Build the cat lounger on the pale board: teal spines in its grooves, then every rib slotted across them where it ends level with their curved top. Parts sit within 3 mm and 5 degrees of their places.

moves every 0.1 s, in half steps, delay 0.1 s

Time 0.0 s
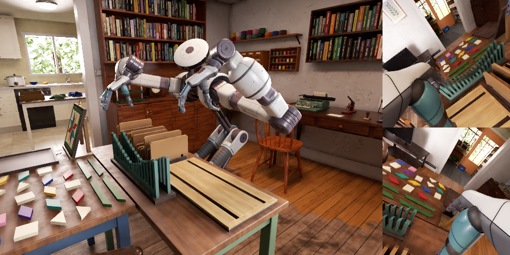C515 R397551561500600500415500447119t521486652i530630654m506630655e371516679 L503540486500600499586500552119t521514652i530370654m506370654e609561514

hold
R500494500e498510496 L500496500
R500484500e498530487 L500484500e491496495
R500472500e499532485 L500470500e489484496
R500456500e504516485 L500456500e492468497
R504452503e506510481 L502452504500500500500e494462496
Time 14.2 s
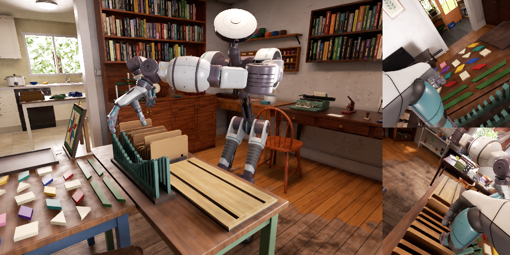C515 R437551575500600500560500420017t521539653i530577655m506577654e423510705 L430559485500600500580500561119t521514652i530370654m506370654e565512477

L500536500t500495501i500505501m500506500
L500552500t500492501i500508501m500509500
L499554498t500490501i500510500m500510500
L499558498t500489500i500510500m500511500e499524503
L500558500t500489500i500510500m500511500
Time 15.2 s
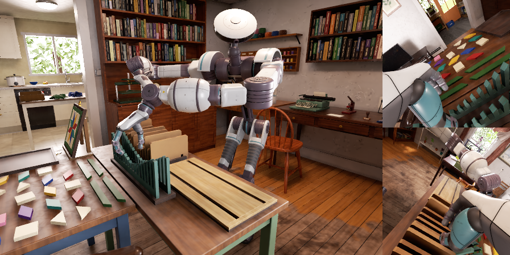C515 R437551575500600500560500420017t521539653i530577655m506577654e423510705 L430586485500600500580500560069t522487653i530398655m506397654e565526479

L499534498t500491500i500511500m500511500e500516504
L500520500t500491500i500511500m500511500
Lt500491500i500511500m500511500
Lt500490500i500511500m500511500
Lt500490500i500506500m500507500
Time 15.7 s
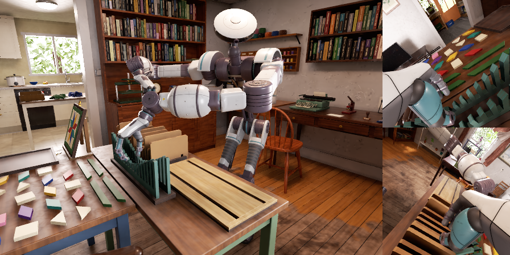C515 R437551575500600500560500420017t521539653i530577655m506577654e423509705 L430593485500600500580500560038t522473653i530415655m506415655e565529480

Lt500490500i500506500m500505500
Lt500498499i500503499m500501499
Lt501490497i500511497m500506498
Lt500499500i500502500m500502500
Lt500497499i500501500m500501500
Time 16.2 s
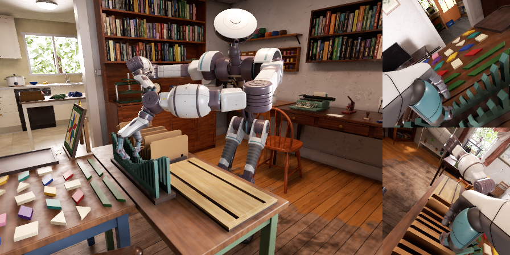C515 R437551575500600500560500420017t521539653i530577655m506577654e423509705 L430592485500600499580501560016t522461652i530426653m506423653e565529480

Lt501487496i500507498m500503499
L501506497t499501501i500498501m500500501
L502516490502500499500t500499500i500501500m500501500
L502526490t500492498i500505498m500504499
L502530495t499503501i500497500m500499500
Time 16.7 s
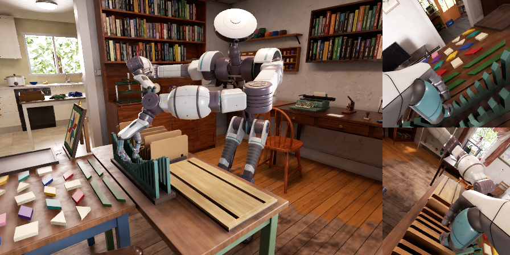C515 R437551575500600500560500420017t521539653i530577655m506577654e423509705 L430595484500600500580500560012t522458652i530427654m506424654e565530480

L501534497t499505502i500495501
L500536500
L498536501i500497501e497512504
L500534500
L500532500
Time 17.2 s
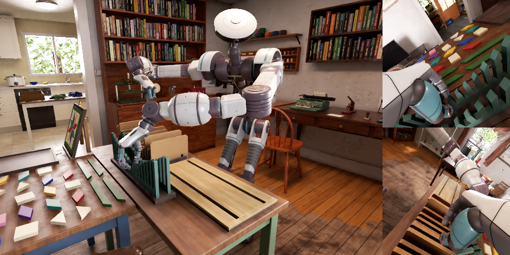C515 R437551575500600500560500420017t521539653i530577655m506577654e423510705 L430604483500600500580500560017t521460653i530423654m506423654e565535481

L500528500
L500520500
L500508500
hold
hold
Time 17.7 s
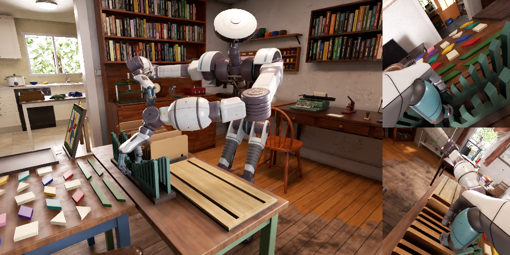C515 R437551575500600500560500420017t521539653i530577655m506577654e423510705 L430609483500600500580500560017t521461653i530423654m506423654e565538482

Lt501492500i500504500m500504500
hold
Lt501492500
Lt501490499i500503500m500502500
Lt501486497i500504499m500504500
Lt501483496i500505499m500505500
